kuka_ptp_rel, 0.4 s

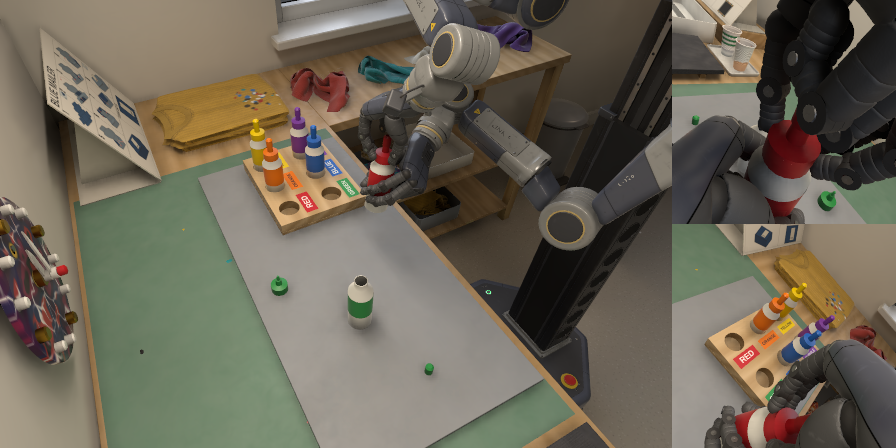R joints 13 109 -101 93 89 -110 146, 458 -109 260, 0 0 -100, 31 -95 0, 21, tips 10 25 123, 23 57 123, 8 66 126, -10 42 56, -22 42 51. L joints -48 33 -24 78 -55 -103 145, 477 -113 185, 81 -26 -53, -32 -95 -2, 16, tips 13 -28 123, 23 -56 125, 6 -63 125, -11 -44 56, -22 -42 51. Torso joints 630. Base. Camera 804 423 731, -31 -63 -71, -89 45 -1

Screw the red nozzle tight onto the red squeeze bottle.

R: PTP_REL {A1 -1.98, A2 0.93, A3 -2.69, A4 -3.39, A5 4.35, A6 -0.31, A7 5.30}
R: GRIP(5.7)
R: SET_thumb({thumb_x 3.1, thumb_y 1.9, thumb_z -0.7})
R: SET_index({index_x 0.5, index_y 1.0, index_z 0.4})
R: SET_middle({middle_x -0.6, middle_y -1.9, middle_z -1.2})
L: PTP_REL {A1 -1.56, A2 2.42, A3 0.88, A4 -3.86, A5 -0.13, A6 -3.25, A7 3.33}
L: GRIP(1.4)
SET_torso({t1 1.0})
